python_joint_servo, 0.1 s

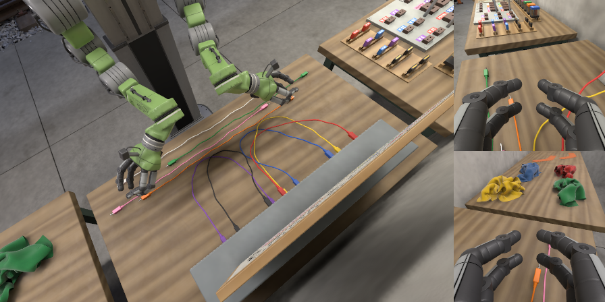R joints -11 -21 77 53 81 116 -58, 536 -333 130, 24 -83 -50, -96 -28 0, 20, tips 18 -18 146, 18 18 146, -18 18 147, -18 -18 147. L joints -17 -13 69 53 78 121 -60, 558 275 130, 29 81 -51, 94 -34 0, 20, tips 18 18 147, 18 -18 147, -18 -18 146, -18 18 146. Torso joints 677. Base. Camera 875 -154 710, -40 19 -90, 59 80 -10
right.servo_j([-0.186, -0.359, 1.337, 0.922, 1.416, 2.031, -1.005])
right.gripper.move(0.020)
right.move_thumb(0.018, -0.018, 0.146)
right.move_index(0.018, 0.018, 0.146)
right.move_middle(-0.018, 0.018, 0.147)
right.move_ring(-0.018, -0.018, 0.147)
left.servo_j([-0.302, -0.219, 1.212, 0.929, 1.360, 2.120, -1.053])
left.gripper.move(0.020)
left.move_thumb(0.018, 0.018, 0.147)
left.move_index(0.018, -0.018, 0.147)
left.move_middle(-0.018, -0.018, 0.146)
left.move_ring(-0.018, 0.018, 0.146)
torso.move(0.677)
base.move(0.000, 0.000, 0.000)

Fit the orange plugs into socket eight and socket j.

right.servo_j([-0.202, -0.262, 1.293, 0.801, 1.302, 2.181, -0.961])
right.move_index(0.018, 0.018, 0.147)
right.move_middle(-0.018, 0.017, 0.146)
left.servo_j([-0.258, -0.159, 1.179, 0.839, 1.264, 2.245, -1.013])
left.move_index(0.018, -0.019, 0.147)
